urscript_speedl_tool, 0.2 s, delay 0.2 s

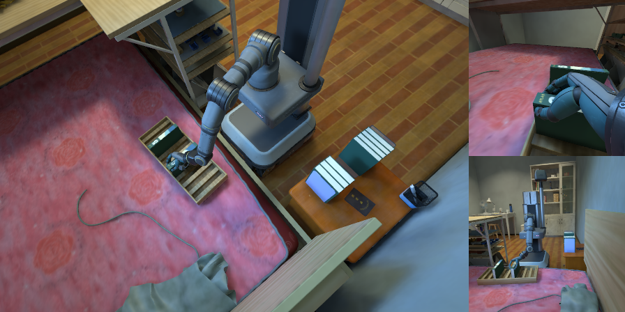R -384 1005 391, -59 70 -40, -60 -6 80, 23, tips 12 22 104, 17 57 105, 3 58 105. Base. Camera 1135, -7 92 40, 100 8 0

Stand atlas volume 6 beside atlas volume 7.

speedl(in_tool([0.074, 0.010, -0.175, 0.00, 0.20, -0.01]), a=5)
rq_move(231)
set_thumb([0.000, 0.000, 0.000])
set_index([0.000, 0.000, 0.000])
set_middle([0.000, 0.000, 0.000])
set_base([0.000, 0.000, 0.00])
